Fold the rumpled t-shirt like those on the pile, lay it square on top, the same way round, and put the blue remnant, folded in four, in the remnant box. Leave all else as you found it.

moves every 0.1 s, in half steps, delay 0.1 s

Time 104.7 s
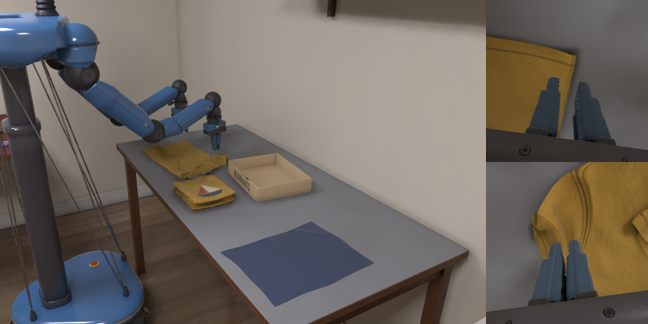C523 R472675707504600504421506439012e413633653 L425674765503600502579496561022e357641727

R525518516495500504500 L501526506498500503500
R524520515495500504500 L501528506498500503500
R522522514497500505500 L501526503498500503500
R517526511 L500526500
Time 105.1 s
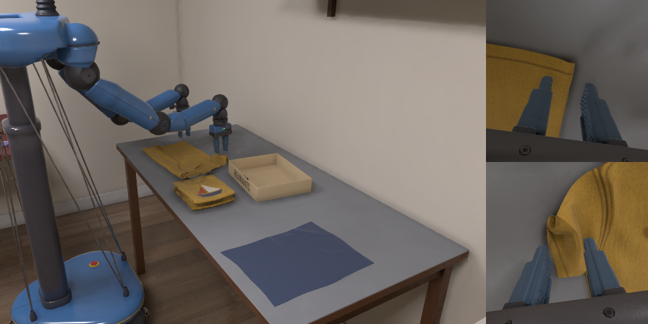C523 R478680711500600500421500439038e419624658 L426680766500600500579500561034e357640728

R512528507 L500526500
R508530503 L500526500
R506526501 L500522500
R503516502 L498512499
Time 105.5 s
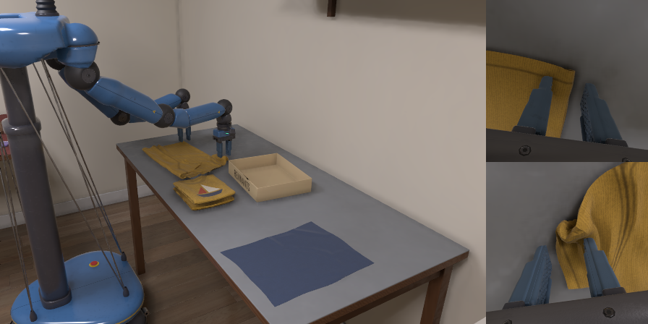C523 R480686712499600500421499439038e421620660 L426686766500600500579500561034e357641728

L498504499
hold
hold
hold
hold
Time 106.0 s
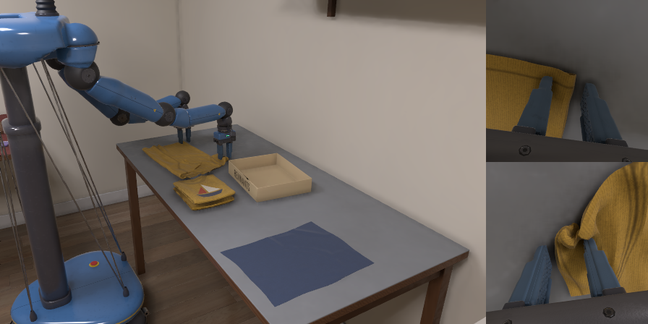C523 R481687712499600500421500439038e421619660 L426687766500600500579500561034e357641728

hold
R498502499 L500502500
R498504499
R500504500 L500504500
R500504500 L500504500
L500504500
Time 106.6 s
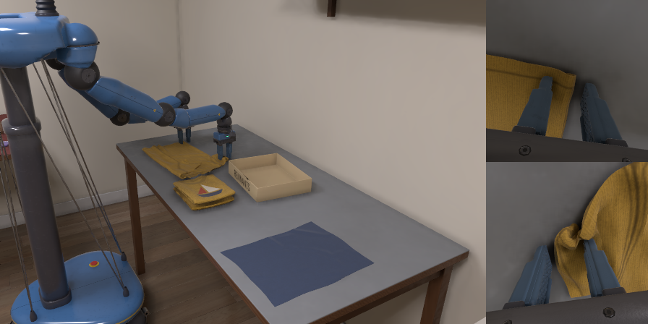C523 R481688712500600500421500439038e422619660 L426688766500600500579500561034e357641728

L500504500
hold
R500504500
L500504500
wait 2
R497504498500500500462 L497504498500500500466
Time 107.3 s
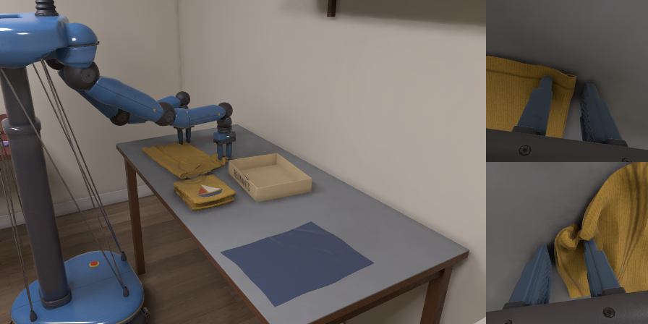C523 R481688712500600500421500439038e422619660 L426688766500600500579500561034e357641728

R491504492 L490504494
R486504489 L486504489
R484504488 L486504489
R488504490 L489504491
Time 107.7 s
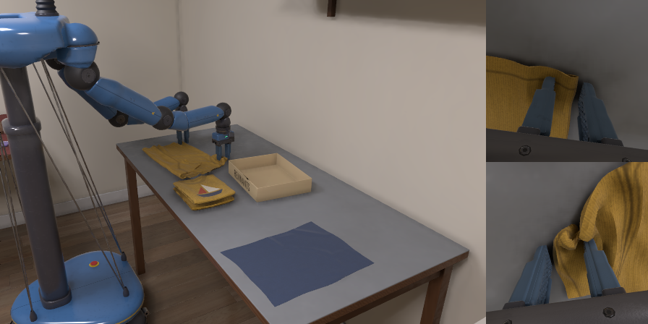C523 R478688710500600500421500439026e419624658 L423688764500600500579500561014e354643726

R493504496
hold
hold
hold
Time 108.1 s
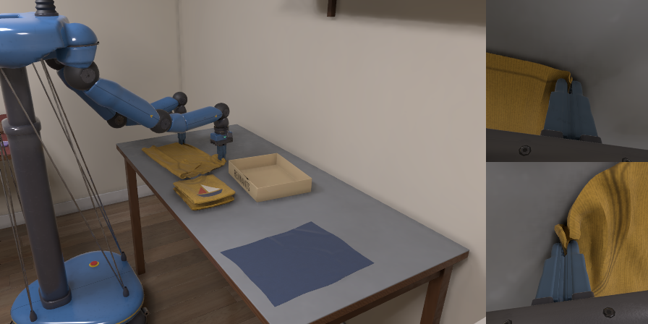C523 R477688710500600500421500439004e418625657 L423688764500600500579500561003e354643726

R502506501
hold
hold
R500494500502498497500 L500500500502502497500
R498484499504498493500 L500494500501502494500
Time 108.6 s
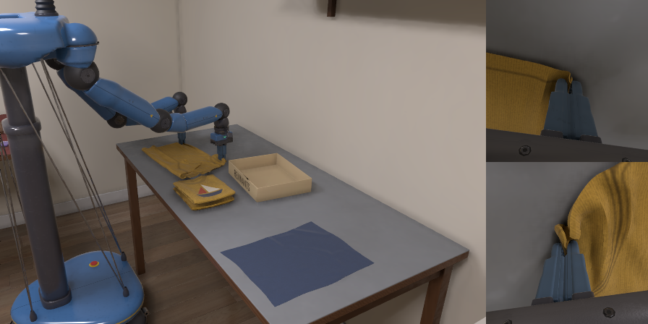C523 R477688710500600500421500439004e417626656 L423688764500600501579499561003e353644725

R495474497507500493500 L498488499504500493500
R493468496507500493500 L495486497505500492500
R489468491505500492500 L493484496505500492500
R486468489505500492500 L493484496507500493500
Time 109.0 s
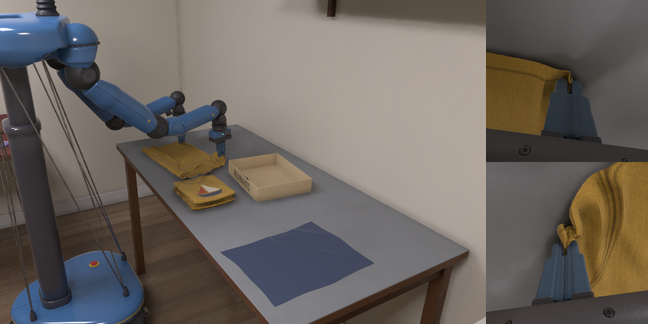C523 R476682709506600505421508439004e413633653 L422686763506600504579493560003e350646724

R482466487507500493500 L493484493507500493500
R479466484508500491500 L489484491508500491500
R475470480506500490500 L486484491508500491500
R470470476506500490500 L483484489506500490500
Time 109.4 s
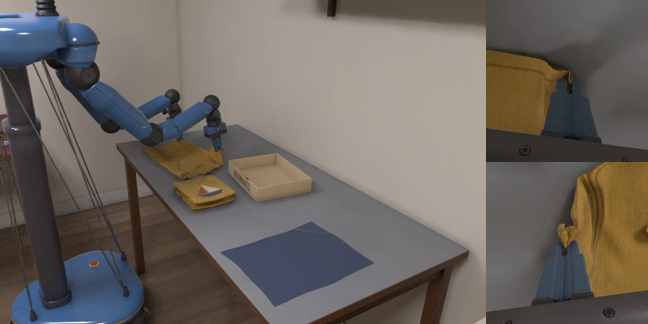C523 R472675706513599510422517440004e407640647 L420682762513599510579484560003e345650720

R467472474508500491500 L482486487507500488500
R463478472508500491500 L481488486509500489500
R461484468509500489500 L481490486509500489500
R461488468507500488500 L479492484507500488500
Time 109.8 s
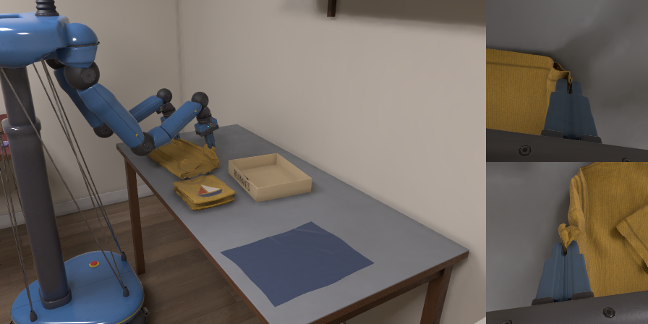C523 R464669700521596516424526441004e398648640 L416679759521597516577474558003e337654715

R459494467507500488500 L477496483507500488500
R458500469509500489500 L479500484509500489500
R460506470509500489500 L482502484509500489500
R464512470508500491500 L482504484509500489500
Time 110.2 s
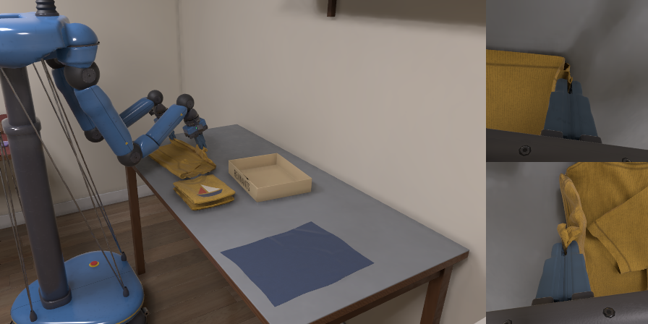C523 R455668692529593523427537443004e387655630 L411679755529593522574463556003e328657710

R468516473508500491500 L482506487509500489500
R470520476507500488500 L486508489506500490500
R472524480506500490500 L488512490506500490500
R476526482508500491500 L486512491508500491500
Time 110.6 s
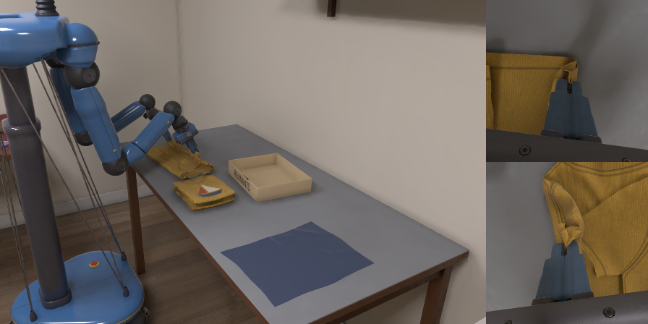C523 R448672687537589528430546446004e375659620 L408680753537589527571454554003e318659705

R484528485508500491500 L490512494508500491500
R486530489506500490500 L493512496506500490500
R489530491505500492500 L495512497505500492500
R493528493507500493500 L495514497505500492500
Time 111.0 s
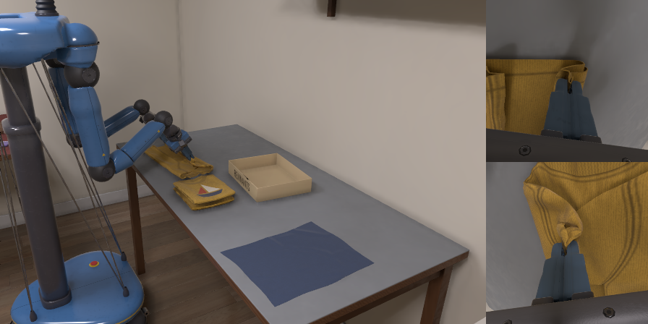C523 R444679684543584533433554448004e367660611 L406683751543585532567447551003e311660702

R495526497507500493500 L498512496505500492500
R497522498504500493500 L499510497506500494500
R498512499
R500506500
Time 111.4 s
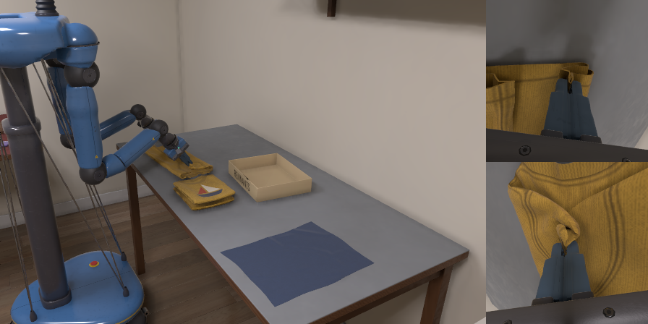C523 R443684683547581536436559451004e363660607 L405686751547581535565441549003e307660700

hold
hold
hold
hold
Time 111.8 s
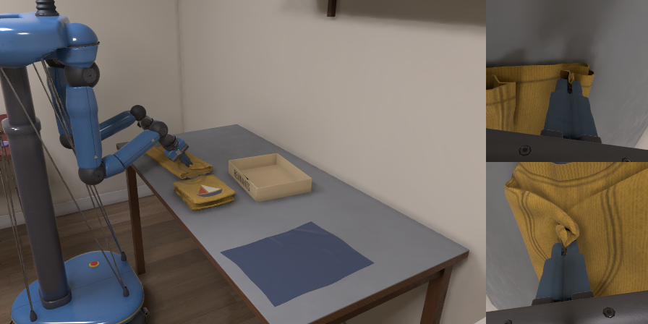C523 R443684683547581536436559451004e363660607 L405686751547581535565441549003e307660700

L500500500
R502500501
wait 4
R500500500500500500512 L500500500500500500513
R498500499 L498498499
R497498498 L497496498
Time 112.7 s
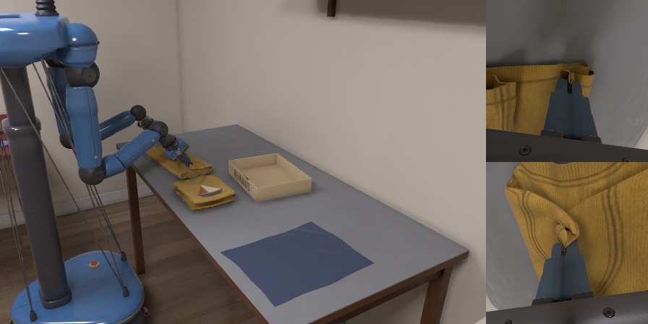C523 R443684683547581536436559450004e363660607 L405686751547581535565442549003e307660700

R497496498 L497496498
R497496498 L497496498
hold
R498498499 L498498499
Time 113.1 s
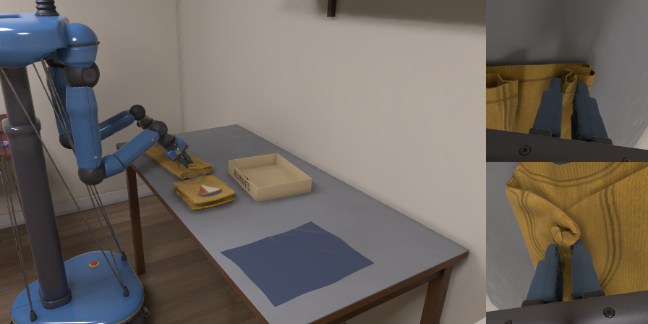C523 R442684683547581536436559450016e362660606 L405685750547581535565441549016e307660700

R497498498497500505500 L497496498499498502500
R493500496495500508500 L493492496498498503500
R492498495492500509500 L493490493496500502500
R489498495491500511500 L491490492496500502500
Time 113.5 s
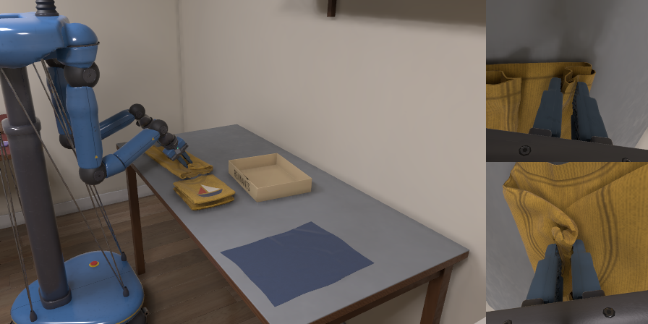C523 R441684682543584533434555449016e364660608 L404684749545582535565443550016e307660700

R489500495491500514500 L490490494497500505500
R489500495490500512500 L490490494497500505500
R489500495490500512500 L492488495497500505500
R485498493489500514500 L490488494497500505500
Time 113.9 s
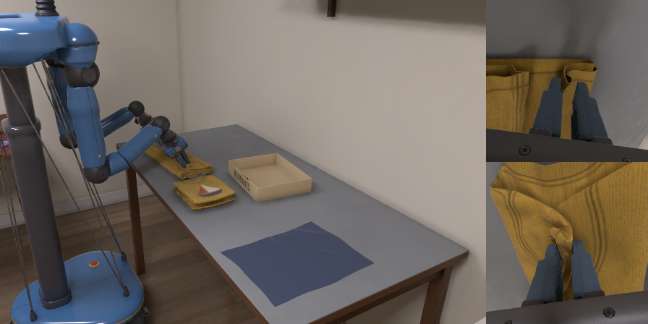C523 R439683681535590527429544445016e367660612 L401682748543584532567446552016e308660700

R475498484490500512500 L490490494497500505500
R463498477493500512500 L489490495496500507500
R463492469494502510500 L488488497497502505500
R471484467496504507500 L489488498497504505500
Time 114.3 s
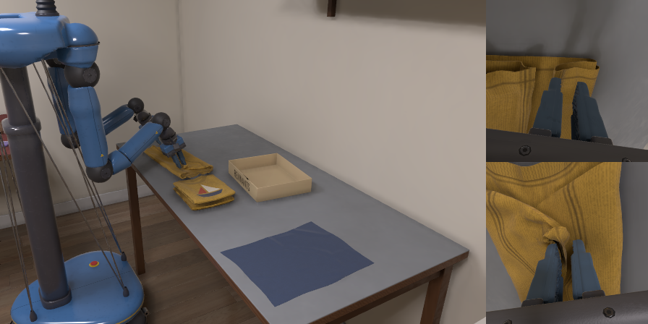C523 R432683677526594521425534443016e367660611 L399679747539587530569451553016e309660701

R488472466498506503500 L490490501499504506500
R502464466499508502500 L490490501499504506500
R511464464501508503500 L490490501499504506500
R516470463502510501500 L492490502499504506500
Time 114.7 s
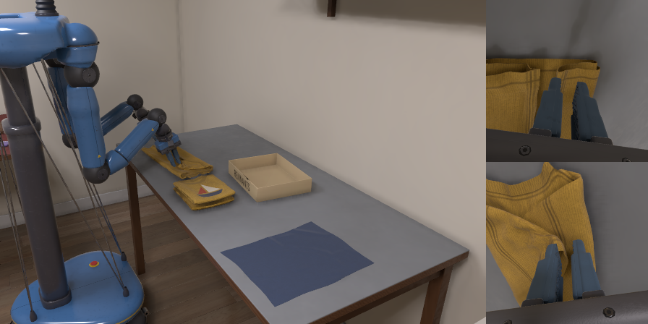C523 R430676669525595518422531446016e366660610 L397677747536589527573455551016e310660702

R523480460502512501500 L489490503497502505500
R526490459502514501500 L489490503497502505500
R527494460502514501500 L490490501500504504500
R527496460502512501500 L491490499500504504500
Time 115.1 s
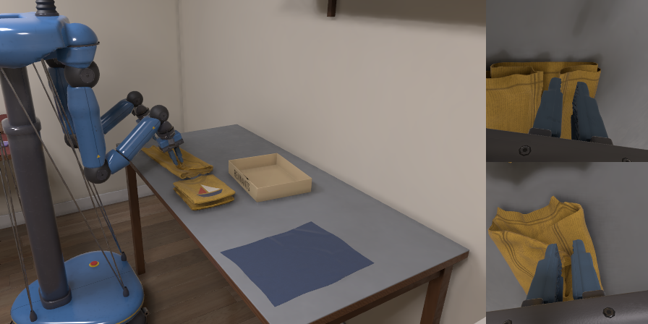C523 R435673660526595518417531454016e366660610 L395675747533591525576458550016e312660702

R527494465502512501500 L493492500499502506500
R524494466502512501500 L492492502498502503500
R522496469502510501500 L492492502498504503500
R520496472500510500500 L492494502
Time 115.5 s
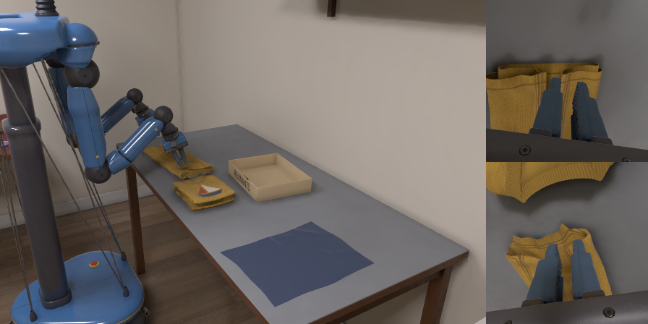C523 R441672652526595517412531463016e368660611 L393673747531592523578461549016e313660703

R511498483 L496496500
L498498499499500502500
hold
hold
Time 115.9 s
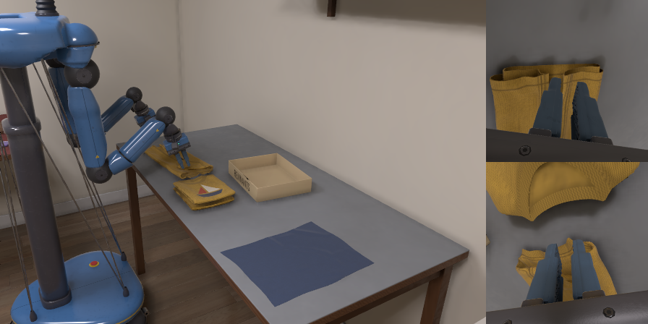C523 R443671649527595516411531466016e368660611 L392672748530593522579463548016e314660704

R500498500
R500490500e502492501 L500492500e500492500
R500478500e502478501 L500478500e500478500
R500466500e500466500 L500464500e500466500
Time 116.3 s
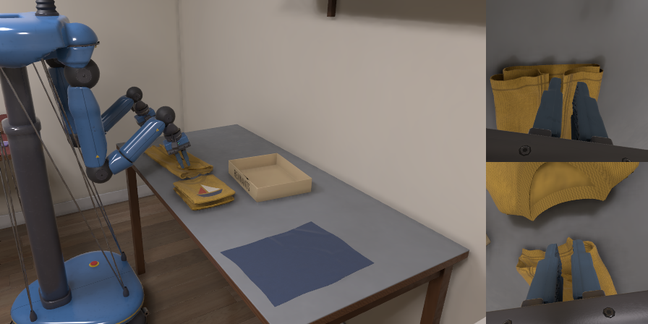C523 R443670649527595516411531466016e368658611 L392671748530593522579463548016e314658704

R500454500e503460502 L500454500e502460501
R500448500e507458504 L500450500e503458502
R500452500e505458503 L500452500e503458502
R500458500e502460501 L500458500e500460500
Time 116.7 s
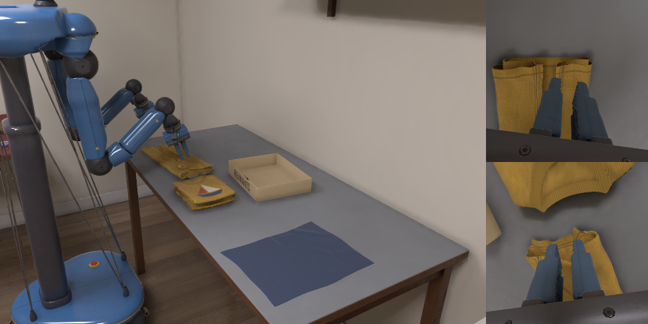C523 R443659649527595516411531466016e369649611 L392660748530593522579463548016e315648704

R500462500e500460500 L500462500e498460499
R500460500e500460500 L500460500e498460499
R498460499e500460500 L500458500e500460500
R500462500e500460500 L500460500e498460499
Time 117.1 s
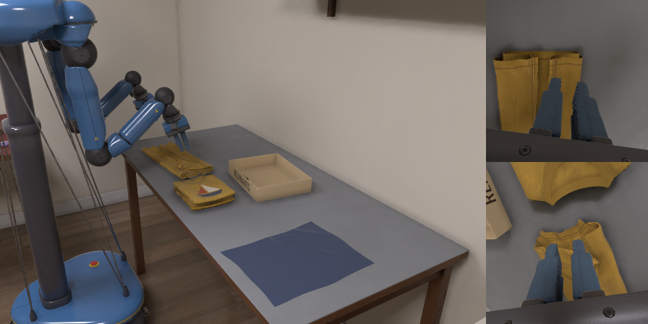C523 R443650649527595516411531466016e369640611 L392651748530593522579463548016e315639704

R500462500e500460500 L500462500e498460499
R500464500e498460499 L500466500e497460498
R500472500e493460496 L500474500e492462495
Re495478497 L500486500e493478496
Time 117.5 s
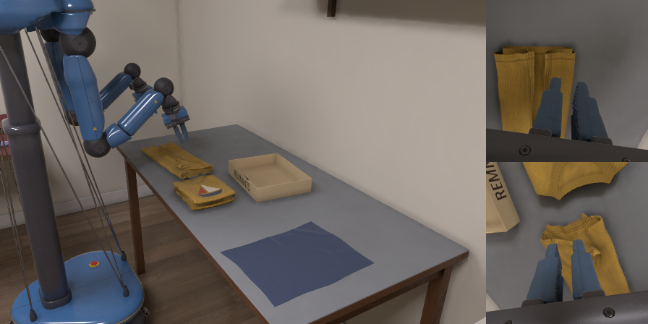C523 R443642649527595516411531466016e369631611 L392643748530593522579463548016e314631704

R498498499
hold
L500498500
hold
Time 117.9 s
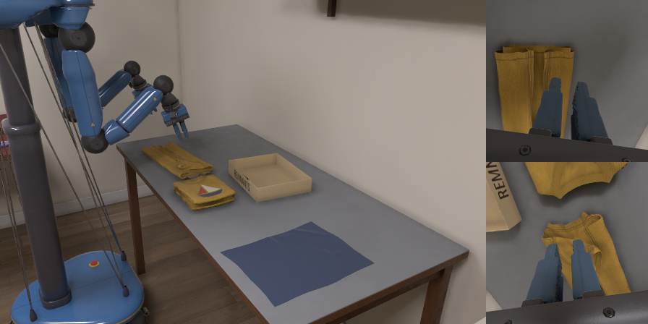C523 R443641649527595516411531466016e368630611 L392642748530593522579463548016e314630704

hold
B500499495
B500496484
B500492471
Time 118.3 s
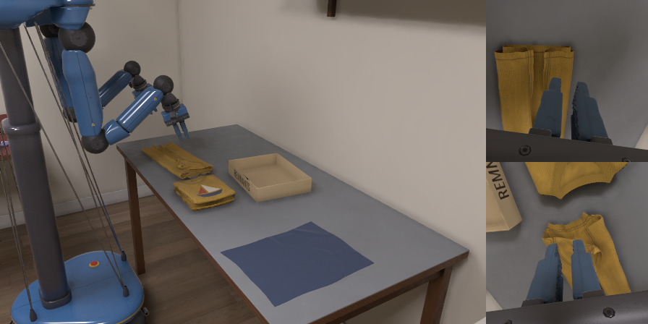C523 R443641648527595516411531467016e368630609 L393642747530593522580463547016e316630703

R502500497502500501500 B500488459
B500485448
B500483439
B500482433
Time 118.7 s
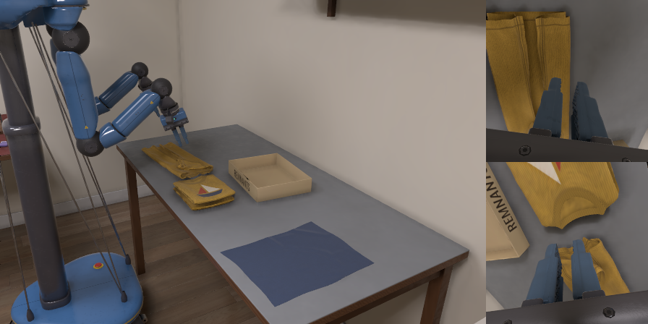C523 R446641625529595512407531480016e365630596 L410642730533593517586463536016e328630698

B500482429
B500481427
B499481428
B499481431
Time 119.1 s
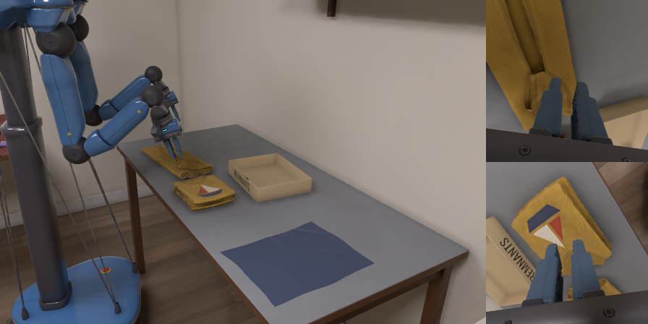C523 R443641590531595506405531501016e357630580 L431642701536593510592463516016e344630687

B500483436
B500485444
B500488453
B500490464
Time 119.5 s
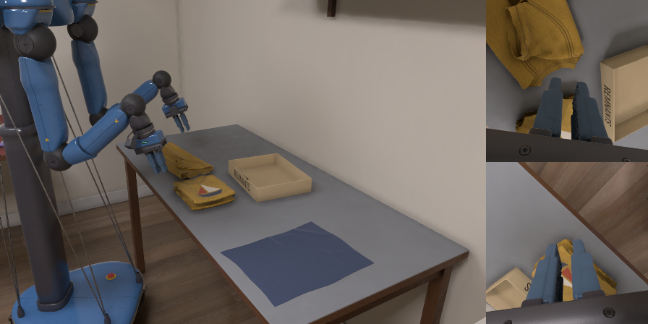C523 R434641561531595500407531519016e349630568 L443642672537593503593463498016e355630676

B500494477
B500497490
hold
hold
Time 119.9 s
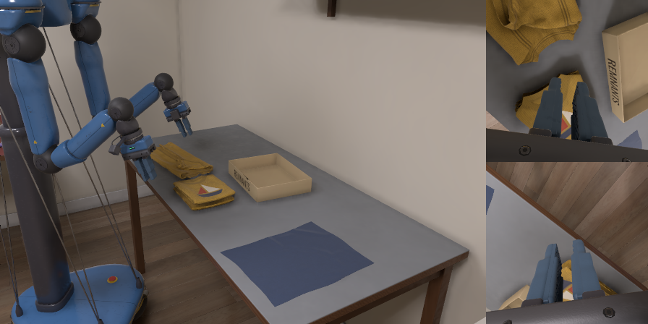C523 R430641552531595498408531524016e346630565 L446642662537593501593463493016e357630673

hold
hold
hold
R500506524502504502526 L506506504502504504526
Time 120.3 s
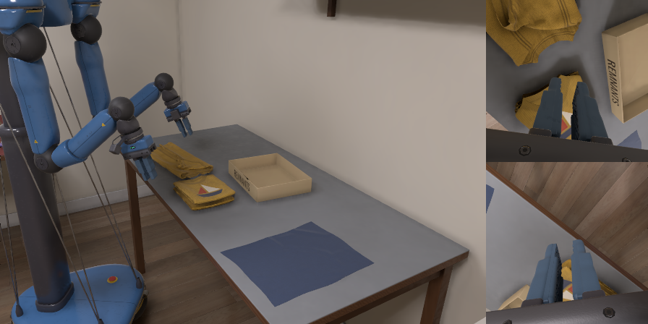C523 R430641553531595498408531524016e346630566 L446642663537593501593463493016e357630673

R499512552504506502500 L513512511506510508500
R500514564506508502500 L515514515507512510500
R502514566506510504500 L517516515507512510500
R502514568506510504500 L519516515507512510500
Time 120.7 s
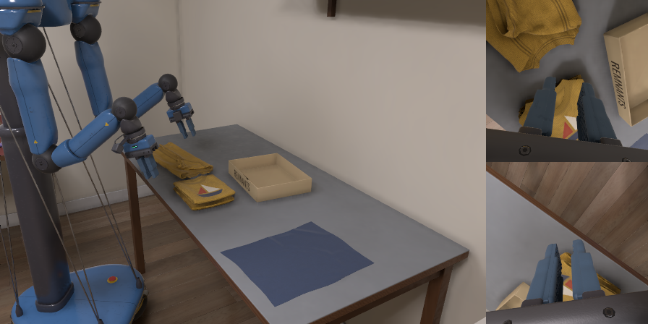C523 R430644564529596499409528530027e345630566 L448645665532595502594469485041e362629672

R501516572506508502500 L517516515509514509500
R499518574508510501500 L517516515509514509500
R499516578508510503500 L519518517509514511500
R501516582508510503500 L521518519511516511500
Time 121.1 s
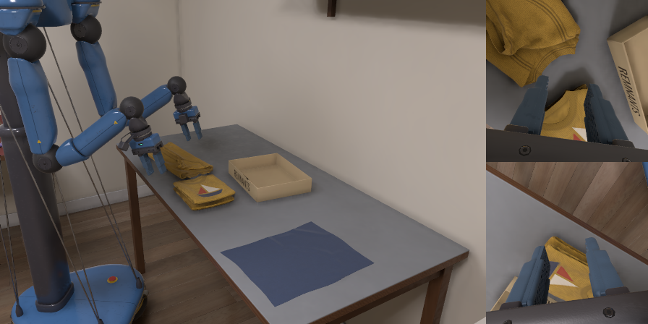C523 R430648580527596502411525539042e346630567 L452649668525597505594478473042e368628672

R501518584508510503500 L521520519511516511500
R501520584508512503500 L521520519509516511500
R501520586508512503500 L521520519509516511500
R501520586508512503500 L519520519509516513500
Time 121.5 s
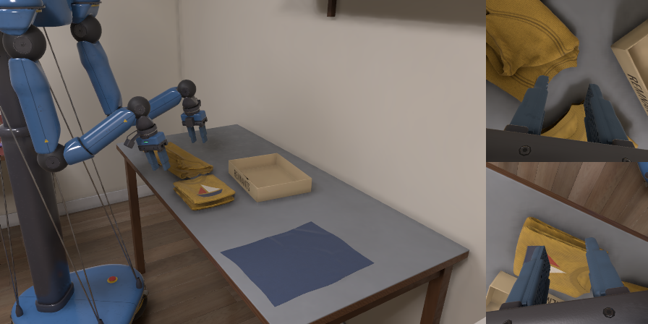C523 R430652599525597504414520547042e350630569 L457653673516598510591489460042e375627672

R501520586510512505500 L519522517509518513500
R505524586510512505500 L515526513505518512500
R509526584510512507500 L513530509501520510500
R511530579511514509500 L510530505499520508500
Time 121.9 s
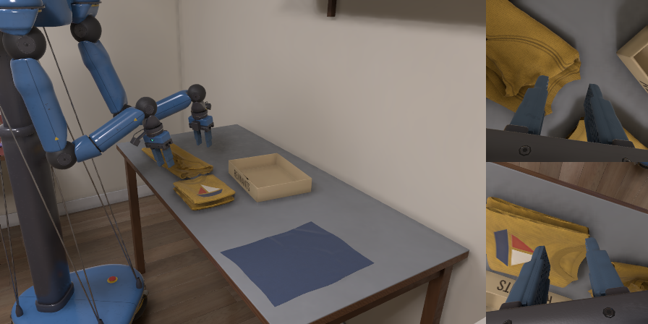C523 R431657619522597508419513557042e356629575 L461659676508599513585500447042e381625672

R513532577511516511500 L508530505497518510500
R513534575513516513500 L508532505497518510500
R515534571513514513500 L508530505499518508500
R516534567511514511500 L508528505499518508500
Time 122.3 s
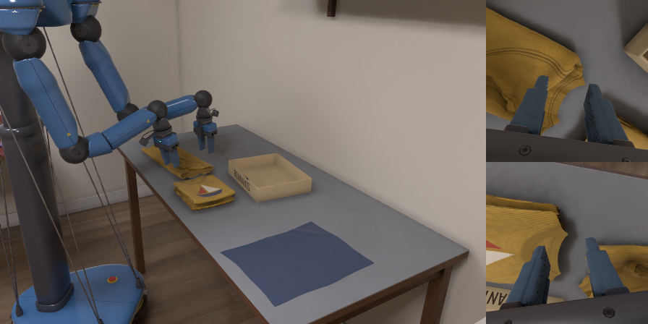C523 R434665636514598514426501567042e364626582 L463667677502599510576505435042e384623673

R516532565511514511500 L508528505499518510500
R514530561511514509500 L506526504499516508500
R514528557509514509500 L504524504497514508500
R514526555509512509500 L504522506497514508500
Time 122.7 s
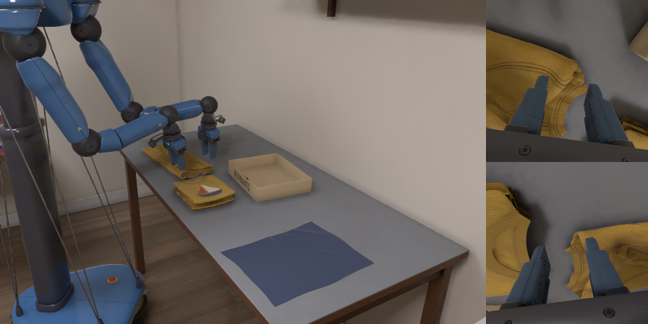C523 R437672650508598520434490574042e372622590 L465673678496600509566509426042e388622674

R511522549508510507500 L506520504498512506500
R506514530 L504512502500508504500
hold
R500498498500500500500
